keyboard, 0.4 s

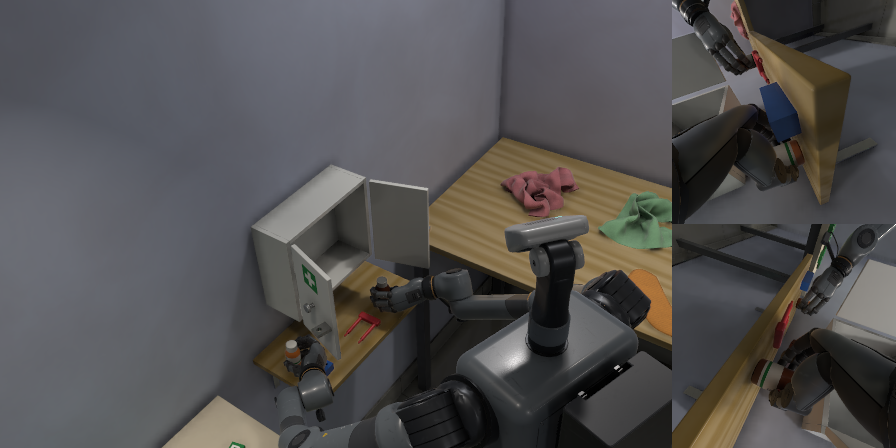R 1 1457 1503, -59 38 71, -77 0 -64, 34, tips 17 21 123, 26 71 124, 6 72 124, -15 70 121. L -241 1476 1314, -72 38 58, -62 0 -78, 33, tips 17 -21 123, 26 -70 125, 6 -71 124, -14 -67 121. Base. Camera 1501, -6 62 78, 100 9 0

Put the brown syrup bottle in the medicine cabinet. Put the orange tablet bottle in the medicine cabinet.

R> a2 r24 s1 e2 x16 thumb 0 0 1 index 0 -2 0 middle 0 -3 -1 ring 0 -1 0 L> d7 r14 i2 q2 x16 thumb 1 -2 0 index 0 3 -1 middle 0 4 -1 ring 0 4 -2
